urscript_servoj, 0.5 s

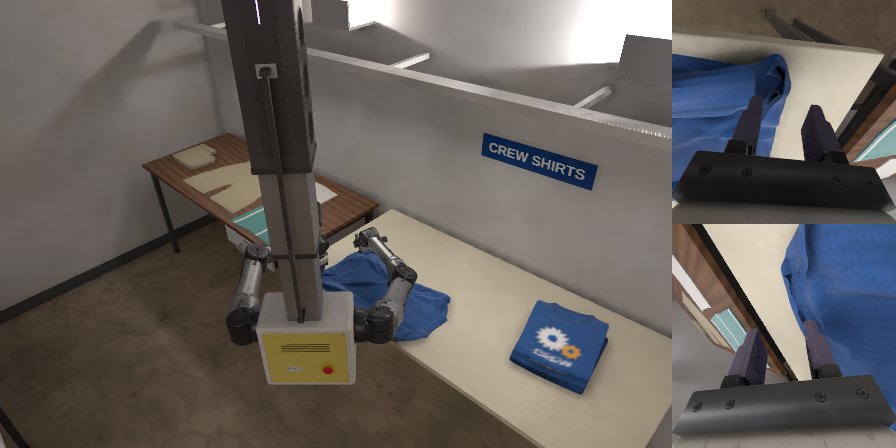R joints 72 20 -65 54 61 -53 -83, 791 -152 94, 61 28 -75, -69 -29 -67, 42. L joints 92 8 -108 64 86 -77 11, 657 53 67, 18 16 -97, 70 67 24, 44. Torso joints 255. Base. Camera -1154 -232 1529, 83 8 -55, 5 -100 -7
servoj([1.2524, 0.3442, -1.1323, 0.9354, 1.0686, -0.9172, -1.4463]) # right
rq_move(141) # right
servoj([1.6021, 0.1476, -1.8894, 1.1123, 1.4951, -1.3394, 0.1936]) # left
rq_move(136) # left
set_torso([0.255])
set_base([0.000, 0.000, 0.0000])

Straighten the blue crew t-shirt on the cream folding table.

servoj([1.2392, 0.6324, -1.1558, 1.4481, 1.0574, -1.2277, -0.9856]) # right
rq_move(132) # right
servoj([1.6055, 0.1482, -1.8882, 1.1147, 1.4968, -1.3427, 0.1938]) # left
set_torso([0.253])
set_base([0.000, 0.000, 0.0003])
